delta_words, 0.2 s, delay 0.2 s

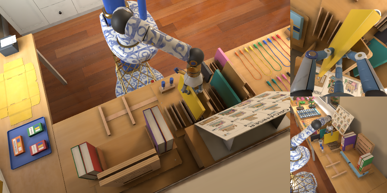R 165 918 452, 7 99 -12, 90 -1 43, 8, tips 0 -20 146, 6 5 141, -7 5 141. Base. Camera 1129, -8 90 42, 100 9 0

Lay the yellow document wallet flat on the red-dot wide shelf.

R left 1 up 9 away 2 tipnear 1 cw 1 tipleft 2 close 8t500526486i496486494m506486493 B500500500
